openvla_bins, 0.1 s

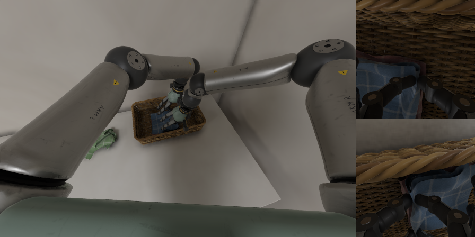R -10 24 690, -27 45 85, -94 8 -34, 1, tips 0 -13 144, 23 81 144, 0 5 144, -23 80 144. L -33 -52 751, -21 64 74, 94 -7 33, 0, tips 0 11 143, 23 -83 143, 0 -7 145, -23 -87 141. Base. Camera 614, 0 -61 -79

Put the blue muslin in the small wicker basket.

128 128 128 129 132 124 52 128 125 128 128 129 127 128 132 128 128 132 125 129 128 128 130 131 125 51 128 131 128 128 127 127 128 124 128 128 126 127 128 128 128
